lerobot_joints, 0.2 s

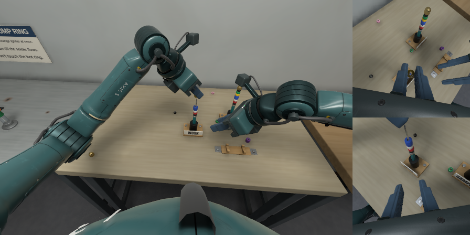R joints 86 55 -93 125 -109 50 24, 440 -92 121, 37 50 -78, 79 -61 -1, 30. L joints 57 14 -41 102 -125 92 3, 509 -21 185, 33 -53 -78, -85 -53 0, 14. Torso joints 404. Base. Head 5 45. Camera 110 7 474, 70 6 -71, 9 -100 0
{"right_j1.pos": 86.4, "right_j2.pos": 55.1, "right_j3.pos": -93.3, "right_j4.pos": 125.4, "right_j5.pos": -109.4, "right_j6.pos": 49.6, "right_j7.pos": 24.1, "right_grip.pos": 27, "left_j1.pos": 56.5, "left_j2.pos": 13.5, "left_j3.pos": -41.1, "left_j4.pos": 101.8, "left_j5.pos": -124.9, "left_j6.pos": 91.6, "left_j7.pos": 2.6, "left_grip.pos": 13, "t1.pos": 403.8, "forward.pos": 0.0, "left.pos": 0.0, "turn_left.pos": 0.0, "pan.pos": 5.2, "tilt.pos": 45.3}

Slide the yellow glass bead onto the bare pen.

{"right_j1.pos": 86.4, "right_j2.pos": 55.1, "right_j3.pos": -93.3, "right_j4.pos": 125.4, "right_j5.pos": -109.3, "right_j6.pos": 49.5, "right_j7.pos": 24.0, "right_grip.pos": 27, "left_j1.pos": 55.6, "left_j2.pos": 13.5, "left_j3.pos": -41.8, "left_j4.pos": 101.5, "left_j5.pos": -125.7, "left_j6.pos": 90.4, "left_j7.pos": 2.3, "left_grip.pos": 8, "t1.pos": 403.8, "forward.pos": -0.1, "left.pos": 0.0, "turn_left.pos": 0.0, "pan.pos": 5.2, "tilt.pos": 45.3}
